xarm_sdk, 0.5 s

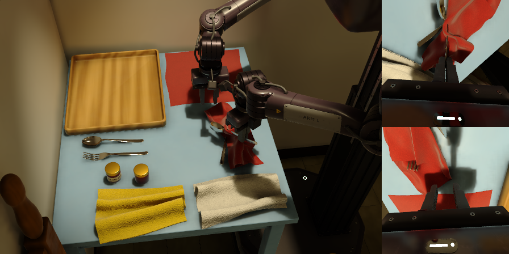R 372 -152 57, 0 0 -100, 100 0 0, 30. L 300 33 81, 0 0 -100, -85 -53 0, 2. Base. Camera 548 810 1039, -8 -65 -75, -99 12 0
right.set_servo_cartesian([371.9, -151.8, 57.2, 179.9, -0.2, 89.9])
right.set_gripper_position(233)
left.set_servo_cartesian([299.6, 33.2, 81.3, -179.7, 0.1, -58.2])
left.set_gripper_position(16)
base.move(0.0, 0.0, 0.0)

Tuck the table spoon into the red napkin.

right.set_servo_cartesian([378.5, -147.4, 81.7, 181.1, -3.8, 95.7])
left.set_servo_cartesian([299.5, 33.2, 81.6, -179.7, 0.0, -58.2])
left.set_gripper_position(26)
base.move(0.1, 0.1, 0.0)
